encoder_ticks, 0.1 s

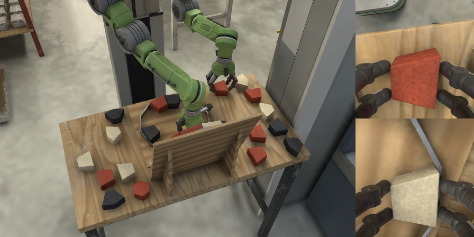R joints -24 43 1 43 147 105 155, 594 33 41, 0 0 -100, 96 27 0, 51, tips 18 -33 147, 18 34 147, -18 34 147, -18 -33 146. L joints 11 -23 31 96 132 131 23, 378 254 34, 0 0 -100, 15 99 0, 53, tips 18 34 147, 18 -34 146, -18 -35 146, -18 35 146. Torso joints 826. Base. Camera 1368 -289 1161, -60 21 -77, 33 94 0
1773,2542,2055,2539,3716,3247,3816,51,18,-33,147,18,34,147,-18,34,147,-18,-33,146,2170,1791,2403,3136,3553,3542,2307,53,18,34,147,18,-34,146,-18,-35,146,-18,35,146,826,0,0,2048

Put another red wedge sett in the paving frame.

1773,2542,2055,2539,3717,3246,3817,54,18,-35,147,18,35,147,-18,36,147,-18,-35,146,2170,1791,2403,3135,3552,3542,2307,35,18,29,147,18,-29,146,-18,-31,146,-18,31,146,826,0,0,2048
